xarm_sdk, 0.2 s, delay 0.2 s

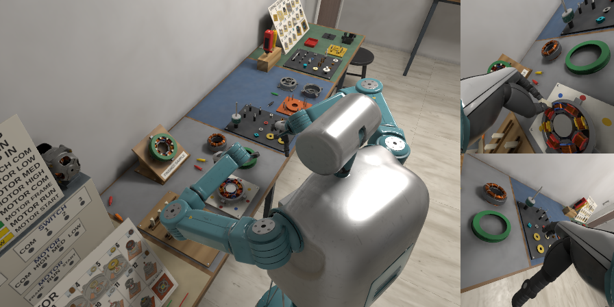R 466 -199 123, 0 0 -100, 92 -39 0, 96, tips 15 -32 111, 21 125 112, 4 125 112. L 505 61 83, -1 0 -100, -100 0 1, 1, tips 15 -34 124, 17 -55 126, 7 -45 63. Base. Camera -190 556 1062, 56 -42 -71, -61 -80 0
right.set_servo_cartesian([466.3, -199.4, 123.1, -179.8, 0.1, 67.0])
right.set_gripper_position(850)
right.move_thumb(15.1, -31.6, 111.4)
right.move_index(21.2, 124.8, 111.7)
right.move_middle(4.0, 125.3, 112.0)
left.set_servo_cartesian([504.9, 61.1, 82.9, 179.7, -0.2, -90.1])
left.set_gripper_position(9)
left.move_thumb(15.2, -33.9, 124.0)
left.move_index(16.6, -55.1, 125.7)
left.move_middle(6.7, -44.8, 62.9)
base.move(0.0, 0.0, 0.0)

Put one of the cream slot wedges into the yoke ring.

right.set_servo_cartesian([466.4, -199.4, 122.8, -179.8, 0.1, 67.0])
right.move_thumb(15.2, -31.7, 111.4)
right.move_middle(4.0, 125.1, 112.1)
left.set_servo_cartesian([499.6, 61.5, 74.1, 179.7, -0.2, -90.1])
left.set_gripper_position(0)
left.move_thumb(17.1, -46.5, 120.3)
left.move_index(18.6, -42.1, 120.8)
left.move_middle(6.7, -44.9, 62.9)
base.move(0.0, -0.1, 0.0)
